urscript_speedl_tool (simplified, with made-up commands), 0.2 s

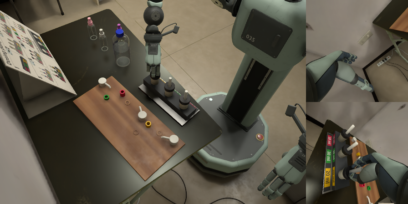R 19 716 626, 0 100 1, -3 1 -100, 13, tips 13 26 104, 20 51 105, 5 53 105, -8 34 55. L 310 611 194, 0 100 0, 73 0 69, 81, tips 13 10 103, 18 -89 104, 3 -89 105, -11 -90 102. Base. Camera 827, 1 83 56, 100 -1 0

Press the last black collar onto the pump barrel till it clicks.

right: speedl(in_tool([-0.005, -0.006, 0.031, -0.02, -0.02, 0.00]), a=5)
right: rq_move(250)
right: set_thumb([0.004, 0.032, -0.011])
right: set_index([-0.002, -0.006, -0.003])
right: set_middle([0.000, -0.015, -0.003])
right: set_ring([0.000, 0.000, -0.005])
left: speedl(in_tool([0.000, 0.000, 0.000, 0.00, 0.00, 0.00]), a=5)
left: rq_move(0)
left: set_thumb([0.000, 0.000, 0.000])
left: set_index([0.000, 0.000, 0.000])
left: set_middle([0.000, 0.000, 0.000])
left: set_ring([0.000, 0.000, 0.000])
set_base([0.000, 0.000, 0.00])
